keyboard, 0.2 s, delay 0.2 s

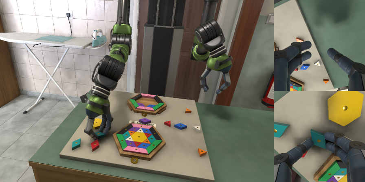R -111 440 523, 0 100 0, 55 0 84, 21, tips 0 -20 145, 12 18 147, -12 19 147. L 336 327 699, 0 100 0, 82 0 -57, 31, tips 0 24 146, 12 -24 147, -12 -23 147. Base. Camera 1307, 2 45 89, 100 -5 0

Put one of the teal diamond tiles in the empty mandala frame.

R> d1 r13 w2 k1 e3 x15
